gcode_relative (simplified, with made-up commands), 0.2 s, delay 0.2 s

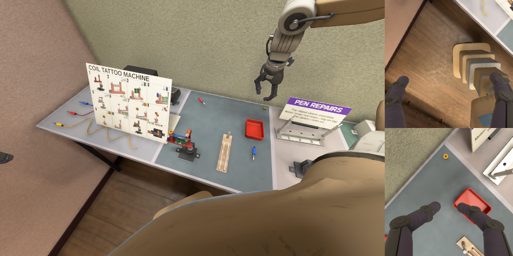R 388 -489 987, 6 -23 -97, -100 -3 -6, 26, tips 0 -22 146, 0 21 146. L 283 297 1166, 0 0 -100, 0 -100 0, 126, tips 0 75 146, 0 -74 147. Base. Camera 89 -29 1357, 55 -23 -81, -38 -92 0

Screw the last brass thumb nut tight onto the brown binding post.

T1 G91 G1 X9.8 Y-43.6 Z-12.1 A-3.0 B0.7 C4.0 S26.3
